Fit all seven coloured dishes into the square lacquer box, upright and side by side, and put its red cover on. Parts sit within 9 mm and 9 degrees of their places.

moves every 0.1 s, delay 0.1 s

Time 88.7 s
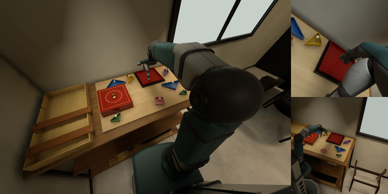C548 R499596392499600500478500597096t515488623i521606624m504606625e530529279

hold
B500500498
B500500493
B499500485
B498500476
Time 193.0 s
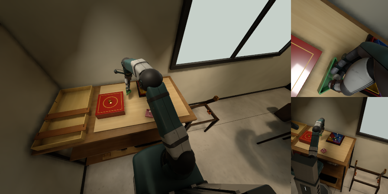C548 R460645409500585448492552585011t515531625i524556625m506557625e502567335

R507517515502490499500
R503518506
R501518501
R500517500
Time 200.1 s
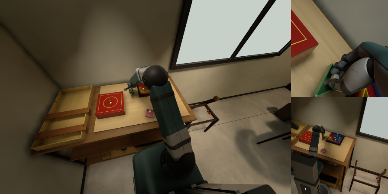C548 R463664415500600500459500591008t515533624i524555625m506556625e506556327

R500482499
R500474500
R501471502
R506470510500502501500t500506498
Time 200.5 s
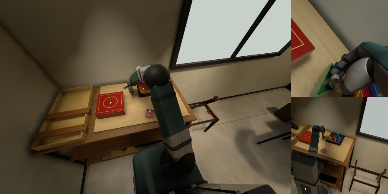C548 R463656415500600500459500591008t515533624i524555625m506556626e508552324

R512473519500505501500i499497499m500496498
R520484531499508502500t500507498
R526494542498511502500i499496499
R530499547498512503500
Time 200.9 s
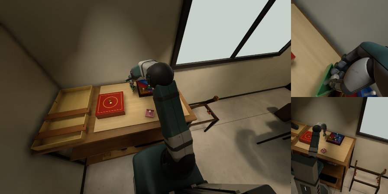C548 R468647424498600499467500594007t515533624i524555625m507556625e511554328

R531500548499512503500
R530500546500511503500
R527501543500510503500
R519507530500507502500
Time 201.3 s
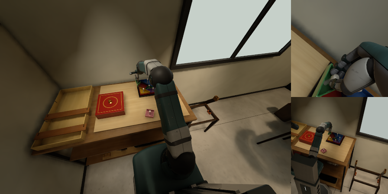C548 R480647444493600497483502599007t515533624i524554626m507556625e514566338

R511512515
R504509504
hold
hold
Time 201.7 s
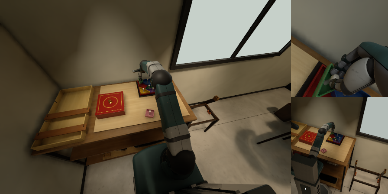C548 R484650450492600497487502599007t515533624i524554626m507556625e515570341

hold
R500502499501501501500
R500505499502501502500
R500506499502501501500
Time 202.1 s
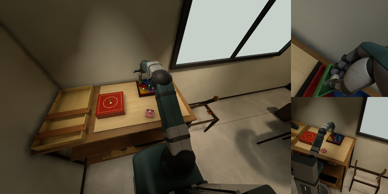C548 R484651449491600499488500599007t515533624i524554626m507556625e515570341

R500507500
R500508500
R500511500
R500512500
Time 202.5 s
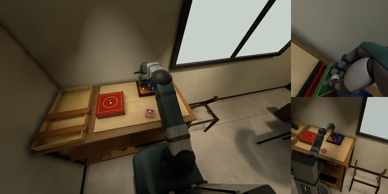C548 R484654449491600500489499599007t515533624i524554626m507556625e515571341

R499512500
R498510501
R496508502500500501500
R495506503
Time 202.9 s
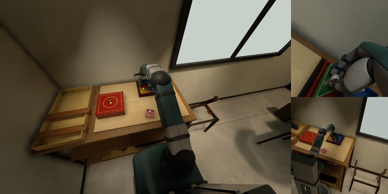C548 R483659450491600500489499599007t515533624i524554626m507556625e514573343

R495503503
hold
hold
hold
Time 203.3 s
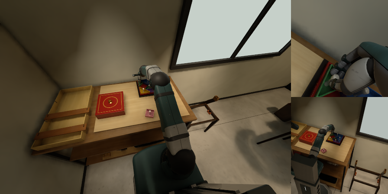C548 R482660451490599500489499599007t515533624i524554626m507556625e514575343

R500501500t500503499i500499499m500498499
Rt500499500i500499500m500499500
Rt500498500i500502500m500502500
Rt500496500i500504500m500505500
Rt500493500i500512500m500511500
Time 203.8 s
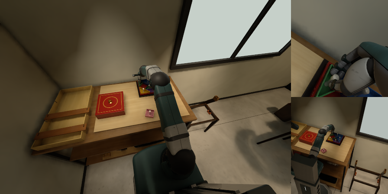C548 R482660451490599500489499599011t515530624i524556626m507558625e514575343

Ri500512500
Rt500499500i500508500m500505500
Ri500502500
hold
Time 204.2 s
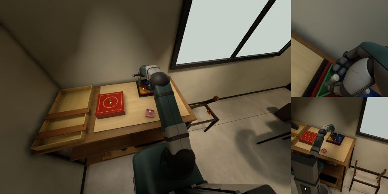C548 R482660451490599500489499599024t515527624i524566626m507566625e514575343

hold
R500499500
R500498500
R500493500
R500485500
R501479496499502501500
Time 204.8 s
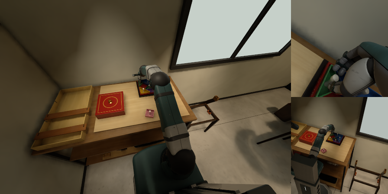C548 R482658451490599500489499599024t515527624i524566626m507566625e514573343

R503476490497506504500
R508482479493513508500
R512491468490520511500
R514499460488525513500
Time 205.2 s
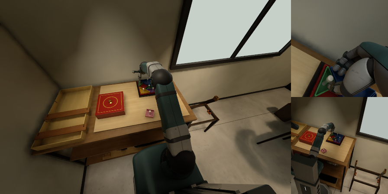C548 R484650444482598495501505600024t515527624i524566626m507566625e516564337

R515501457487527514500
R515501456487528513500
R515501456487528512500
R515501456487528511500
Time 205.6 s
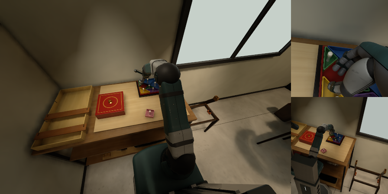C548 R488650426460591490536525590024t515527624i524566626m507566625e519552327

R515501455487529510500
R514501454487529510500
R514501453488529509500
R514501453488530508500
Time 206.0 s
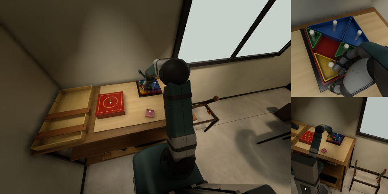C548 R494650408444582496563546562024t515527624i524566626m507566625e522543317

R514501453488530507500
R513501453488530506500
R513501452488530505500
R512501451488530504500
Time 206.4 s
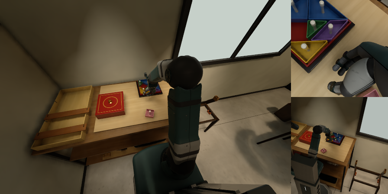C548 R499650389437577510576560523024t515527624i524566626m507566625e525536305

R512500451488531503500
R512500450488531501500
R511501450489530500500
R509506459491525499500
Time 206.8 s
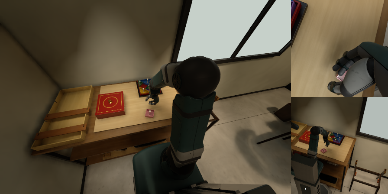C548 R504651368442577525574563479024t515527624i524566626m507566625e527532293

R506513474494516499500
R503514488496508499500
R500508496
R500502499
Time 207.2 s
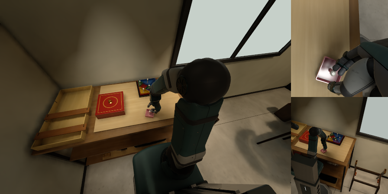C548 R507655359449580531568560459024t515527624i524566626m507566625e527532292

hold
hold
R500506500
R500511500
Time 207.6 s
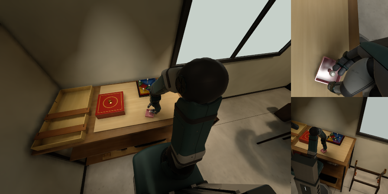C548 R506655359448580531568560459024t515527624i524566626m507566625e526532293

R500515500
R500515500
R500515500
R500513500
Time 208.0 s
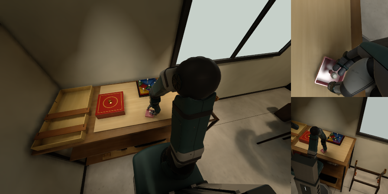C548 R506662359448580531569560459024t515527624i524566626m507566625e525534298

R500508499
hold
hold
hold
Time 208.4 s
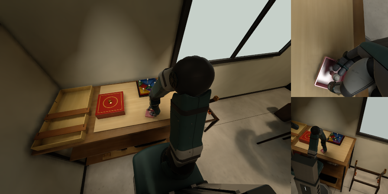C548 R506664359448580531569560459023t515527624i524566626m507565625e525534300

R501501501t501505500i500494500m500496500
hold
R500502500i500494500m500495500
Rt500499500i500494500m500495500
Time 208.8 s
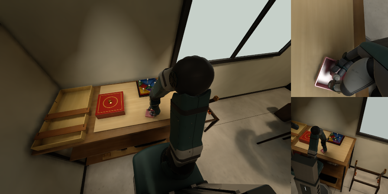C548 R507665359448580531569560459015t515531624i524560626m507562625e525534300

R500502500i500494500m499500500
R501502500t500501500i500497500m499500500
R500502500t500503499i499500499
R500502499t500504499m500498499
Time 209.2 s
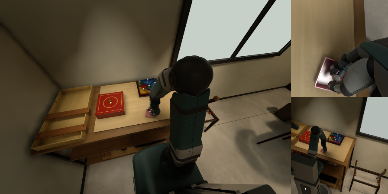C548 R507666359448580531569560459014t515529625i524557626m506560625e524535301

Ri500500499m500499500
Ri500499500
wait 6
R500501500
hold
hold
hold
R500492500
